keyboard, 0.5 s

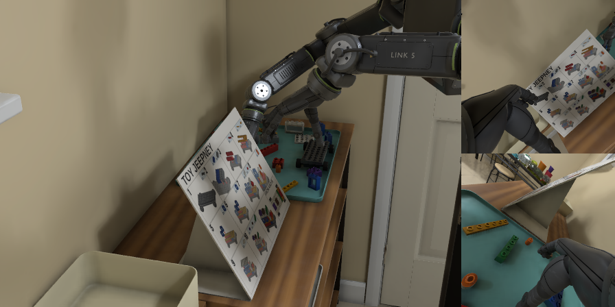R 45 741 1583, 1 100 0, -43 0 -90, 81, tips 13 -11 103, 20 89 104, 5 90 105, -8 34 55, -18 32 50. L 117 452 1064, 0 100 0, 95 0 -32, 81, tips 13 10 103, 18 -89 104, 3 -90 105, -11 -90 102, -24 -88 86. Base. Camera 1570, 0 41 91, 100 1 0

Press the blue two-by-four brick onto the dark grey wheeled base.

R> a44 r14 w10 e6 j1 x6 thumb 0 7 1 index 0 -7 1 middle 0 -7 0
